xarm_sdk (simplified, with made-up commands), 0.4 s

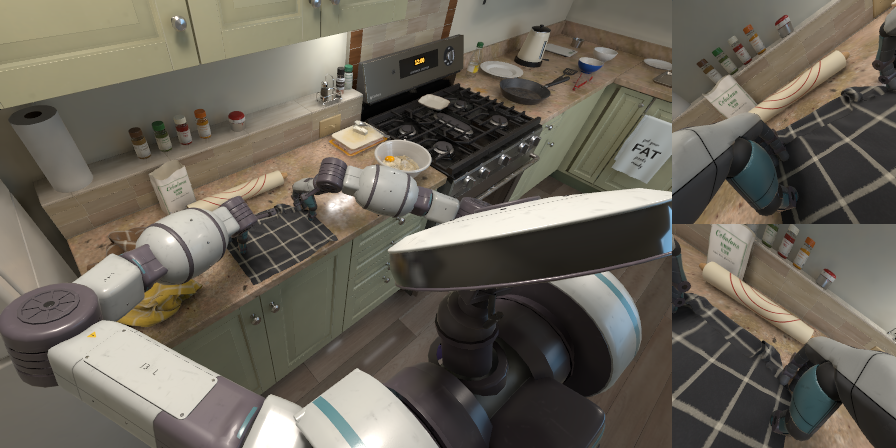R 809 -203 942, 0 -1 -100, 100 0 0, 44, tips 22 26 153, 30 90 155, 5 90 155. L 805 59 944, 1 0 -100, -100 1 -1, 45, tips 21 -26 153, 30 -91 155, 6 -91 154. Base. Camera 32 287 1796, 55 -45 -71, -60 -80 4
right.set_servo_cartesian([808.7, -202.8, 942.4, -180.0, 0.3, 90.2])
right.set_gripper_position(313)
right.move_thumb(21.6, 26.0, 152.8)
right.move_index(29.8, 90.3, 154.5)
right.move_middle(5.4, 90.1, 154.6)
left.set_servo_cartesian([805.4, 58.7, 943.9, -179.3, -0.2, -90.6])
left.set_gripper_position(319)
left.move_thumb(21.3, -25.9, 153.3)
left.move_index(30.0, -90.9, 155.1)
left.move_middle(5.8, -90.9, 154.0)
base.move(0.0, 0.0, 0.0)

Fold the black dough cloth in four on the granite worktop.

right.set_servo_cartesian([808.6, -202.6, 939.4, -180.0, 0.3, 90.2])
right.set_gripper_position(316)
right.move_thumb(21.7, 25.7, 152.8)
right.move_index(29.7, 90.3, 154.5)
right.move_middle(5.4, 90.3, 154.6)
left.set_servo_cartesian([805.2, 58.8, 941.5, -179.3, -0.2, -90.6])
left.set_gripper_position(320)
left.move_thumb(21.2, -25.6, 153.3)
left.move_index(30.0, -91.0, 155.1)
left.move_middle(5.8, -90.8, 154.0)
base.move(-0.2, 0.0, 0.0)
